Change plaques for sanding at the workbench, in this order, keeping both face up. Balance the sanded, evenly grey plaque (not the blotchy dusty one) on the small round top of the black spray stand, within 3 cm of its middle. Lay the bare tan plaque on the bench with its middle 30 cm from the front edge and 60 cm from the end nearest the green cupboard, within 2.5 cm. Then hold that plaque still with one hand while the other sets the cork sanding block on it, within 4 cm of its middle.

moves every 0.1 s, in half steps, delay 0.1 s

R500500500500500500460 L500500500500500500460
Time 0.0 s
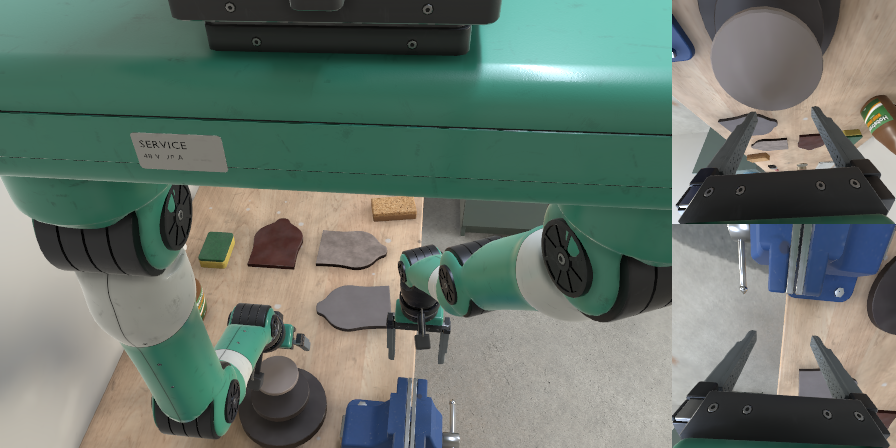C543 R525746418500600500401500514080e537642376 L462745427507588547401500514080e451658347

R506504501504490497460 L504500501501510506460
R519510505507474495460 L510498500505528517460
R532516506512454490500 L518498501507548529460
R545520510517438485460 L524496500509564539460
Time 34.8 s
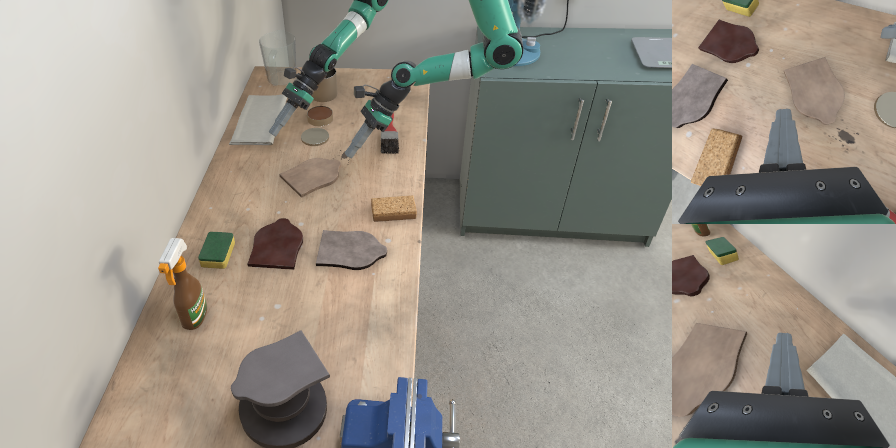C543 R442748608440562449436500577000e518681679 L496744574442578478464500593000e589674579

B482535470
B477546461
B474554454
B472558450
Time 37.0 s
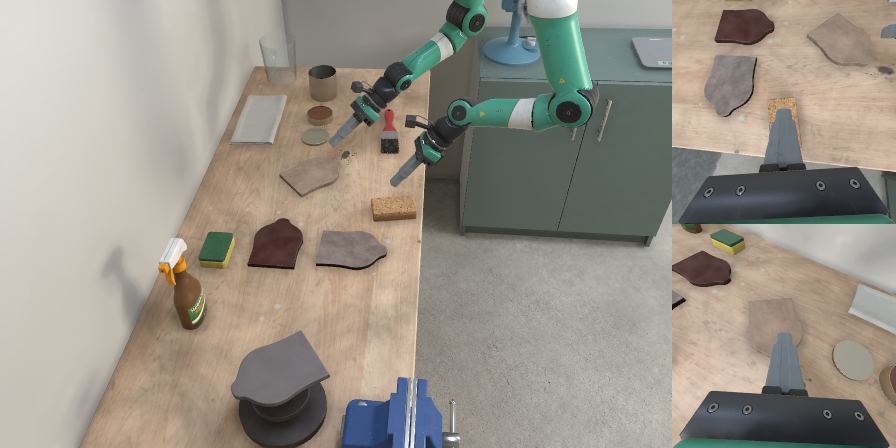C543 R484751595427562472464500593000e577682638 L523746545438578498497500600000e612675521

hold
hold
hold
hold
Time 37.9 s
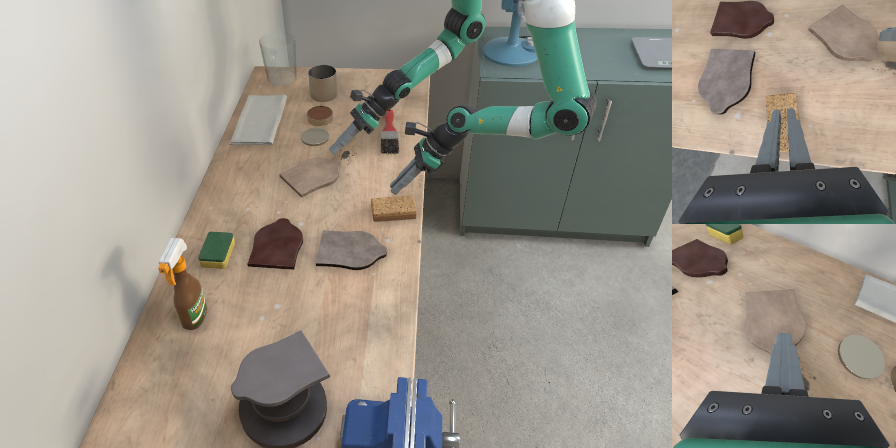C543 R483758595428564472464500593000e574687637 L523751545438578497495500600024e611680521

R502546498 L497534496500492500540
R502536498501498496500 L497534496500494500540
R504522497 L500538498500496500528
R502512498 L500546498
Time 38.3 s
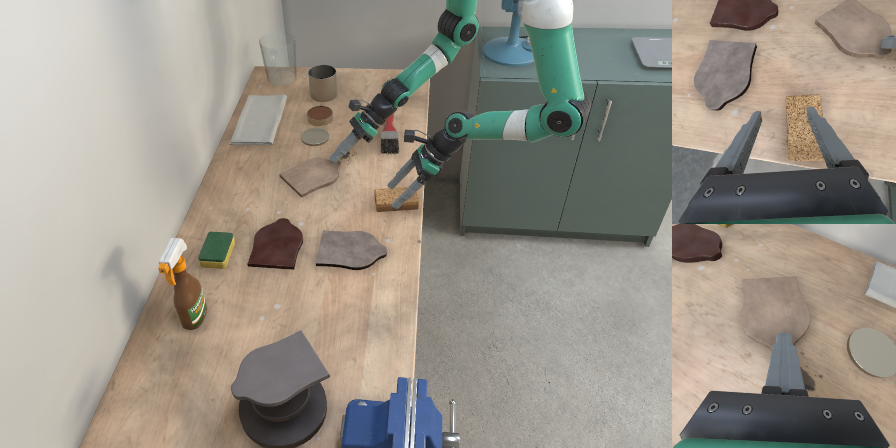C543 R484764595430566473464500593000e571687635 L522756545438578495492500600074e609681521

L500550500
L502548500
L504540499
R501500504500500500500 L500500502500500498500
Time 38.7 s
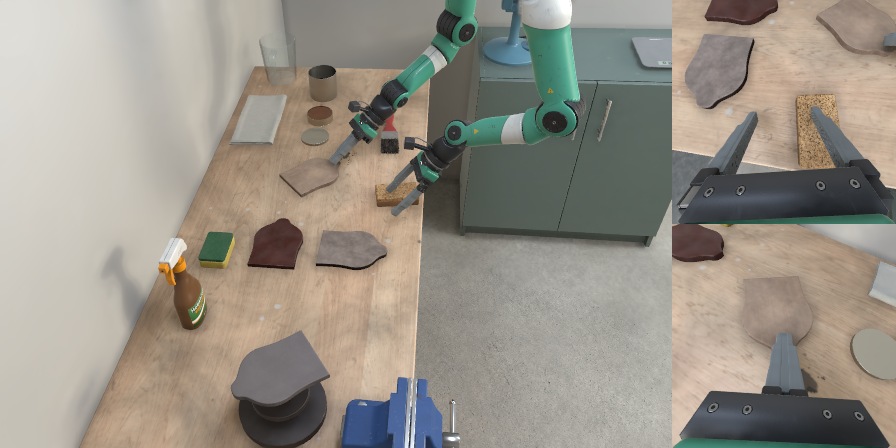C543 R483764594430565472463500593000e570687634 L522760545436576497492497600079e607681522

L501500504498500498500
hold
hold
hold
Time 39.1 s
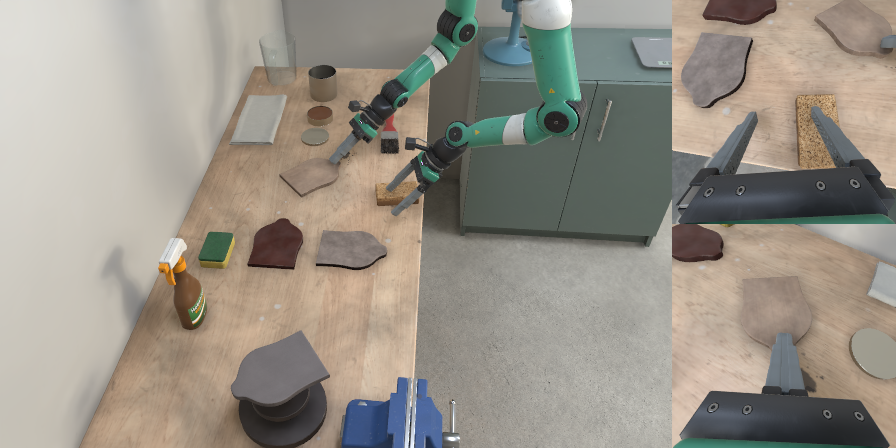C543 R483764595430565472463500593000e571687635 L522760546436577497492496600080e608682522

R487496506502504498500 L499484508496504501500
R470490516503510495500 L502470520496510503500
R445482531504520489500 L503464540495518507500
R423476545505530485500 L507468558494526511500
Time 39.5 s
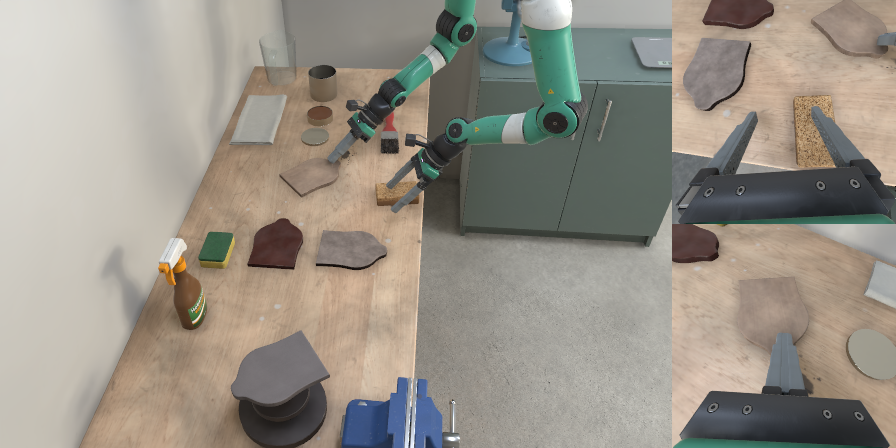C543 R480763596430567476467500594000e569687634 L522757548435576499496498600080e607681520

R409470558505536481500 L508472574495532517500
R406466564506538479500 L510472586496536521500
R414464565504536479500 L514470587500536522500
R429464558503530481500 L515470581502532522500
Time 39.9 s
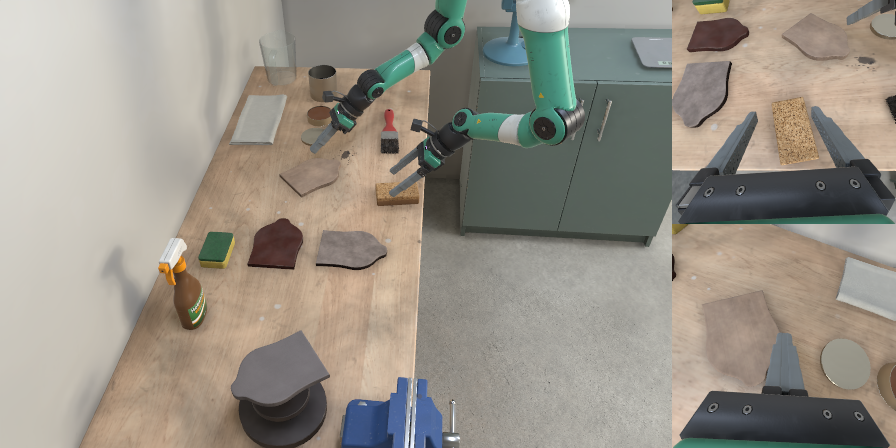C543 R466759605434575490485500599000e559686630 L523752559428569508513502599080e601681512

R453474541502522487500 L511478557505524515500
L508488533
hold
hold
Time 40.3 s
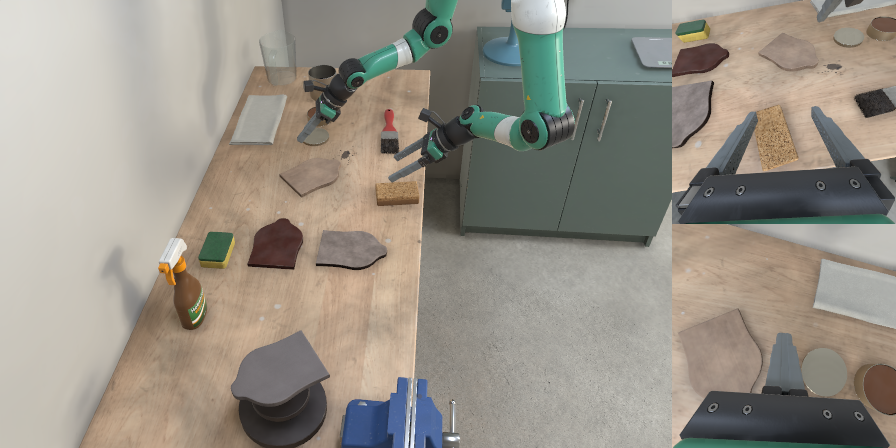C543 R461755610438578496494500600000e553685629 L525750567425564517522501597080e597681510

L500500502
hold
hold
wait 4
R498500500 B501499505
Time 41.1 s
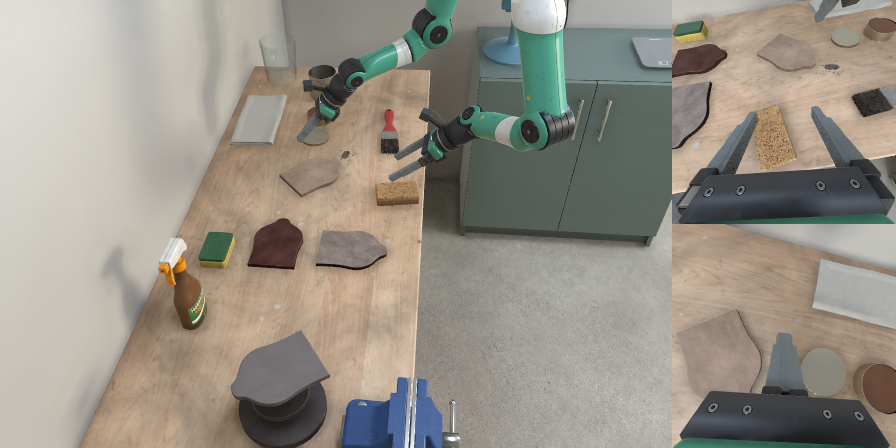C543 R460755610438578497494500600000e553684629 L525750567425564517523501597080e597681510

B502497518
B505495537
B507493553
R500500498 B509492562
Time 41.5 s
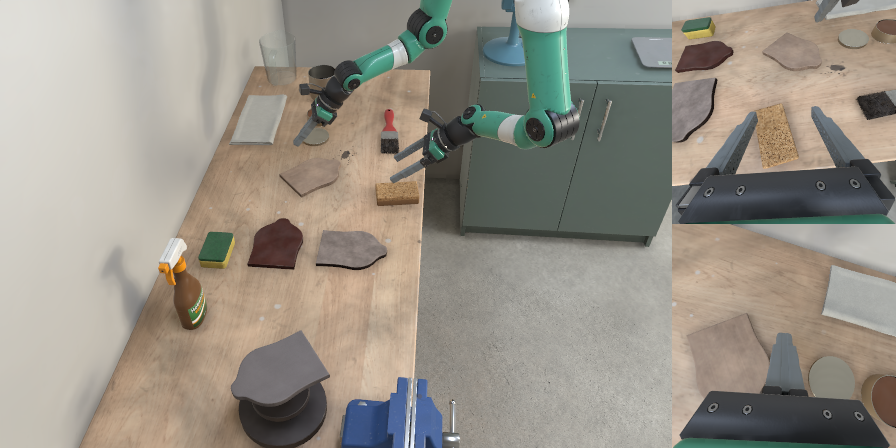C543 R457755601438578491486500599000e547684628 L525750564424564510514501599080e602681513

B508492561
B507493552
B505495536
B503497517
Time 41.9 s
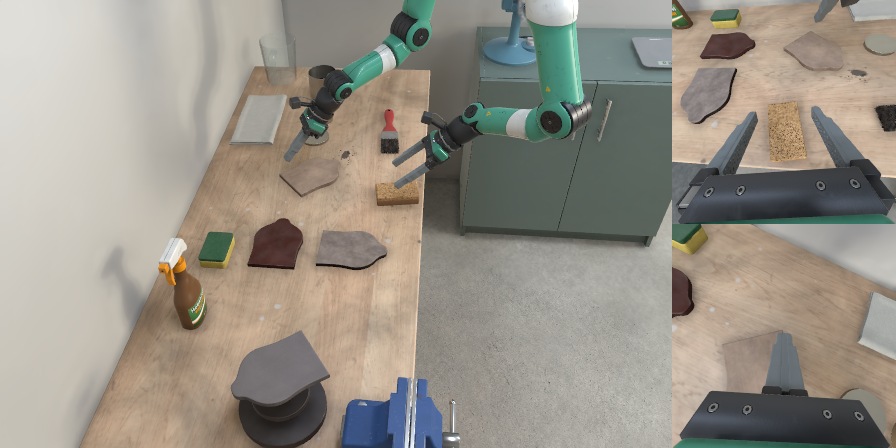C543 R452755585440578482471500596000e538684626 L525750559423564499499501600080e609681520

hold
hold
hold
hold
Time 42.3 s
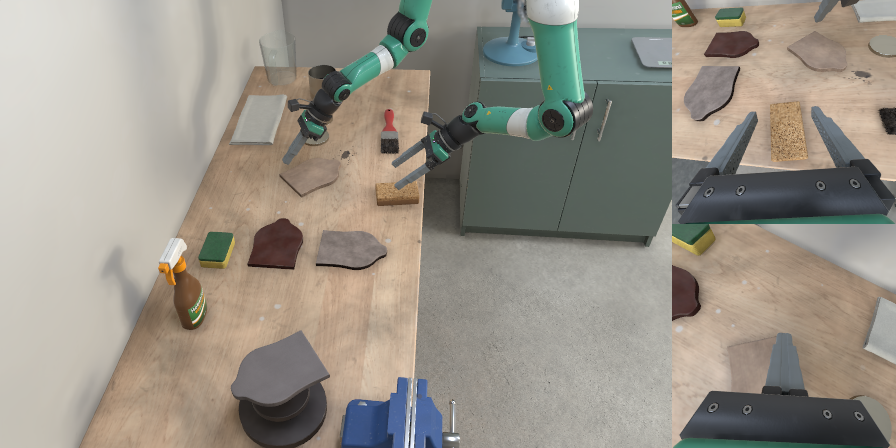C543 R452755585440578482470500596000e537684626 L525750558423564498499501600080e609681521

hold
R498508500502500491500 L500522500500498500500
R496516501507502484500 L500542500
R492524501509502474500 L500564500
R494528499512502465500 L500572500500498500500
